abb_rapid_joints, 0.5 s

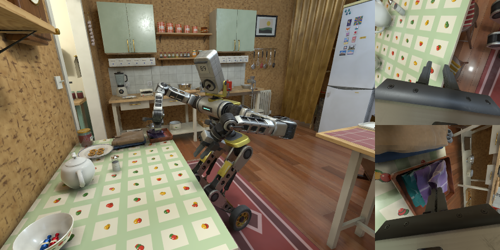R joints 118 20 -128 100 -75 105 76, 404 -232 838, -15 -70 -70, -13 -69 71, 2. L joints 116 95 -103 114 110 -69 -84, 403 356 880, 42 -44 -80, -86 9 -50, 29. Torso joints 237. Base. Camera 796 983 1268, -45 -84 -31, -87 48 -4
T_ROB_R: MoveAbsJ [118.5,20.0,-128.1,99.7,-75.2,105.3,76.3], vmax, fine, tool0;
T_ROB_R: g_MoveTo 2.1;
T_ROB_L: MoveAbsJ [116.3,95.5,-103.5,114.0,110.0,-69.4,-84.1], vmax, fine, tool0;
T_ROB_L: g_MoveTo 28.8;
Set_torso [237.5];
Set_base [0.0,0.0,0.0];

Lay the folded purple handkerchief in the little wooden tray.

T_ROB_R: MoveAbsJ [115.0,18.5,-128.5,97.2,-76.7,102.9,76.7], vmax, fine, tool0;
T_ROB_R: g_MoveTo 0.0;
Set_base [0.0,-0.1,0.0];
